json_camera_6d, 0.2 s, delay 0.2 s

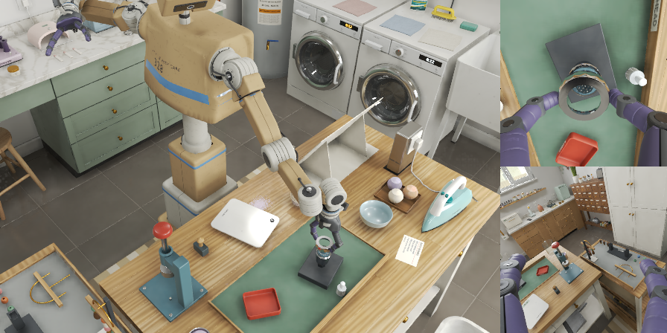R -600 -401 1580, 16 84 -52, -94 29 16, 126, tips 0 -74 146, 0 74 147. L 244 251 1574, 0 74 67, 68 49 -55, 51, tips 0 35 146, 0 -34 146. Base. Camera 1392, 2 -74 -67
{"right": {"position": [-0.600, -0.401, 1.580], "rotation": [-0.283, -0.467, -0.838, -0.945, 0.286, 0.160], "gripper": 0.126, "thumb": [0.000, -0.074, 0.146], "index": [0.000, 0.074, 0.147]}, "left": {"position": [0.244, 0.251, 1.574], "rotation": [0.737, -0.452, 0.502, 0.676, 0.494, -0.547], "gripper": 0.051, "thumb": [0.000, 0.035, 0.146], "index": [0.000, -0.034, 0.146]}, "base": [0.000, 0.000, 0.000]}

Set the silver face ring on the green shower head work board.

{"right": {"position": [-0.600, -0.401, 1.580], "rotation": [-0.285, -0.467, -0.837, -0.944, 0.287, 0.161], "gripper": 0.126, "thumb": [0.000, -0.074, 0.146], "index": [0.000, 0.074, 0.147]}, "left": {"position": [0.165, 0.267, 1.587], "rotation": [0.999, 0.042, -0.019, -0.042, 0.673, -0.738], "gripper": 0.037, "thumb": [0.000, 0.011, 0.139], "index": [0.000, 0.000, 0.135]}, "base": [0.000, 0.000, 0.000]}
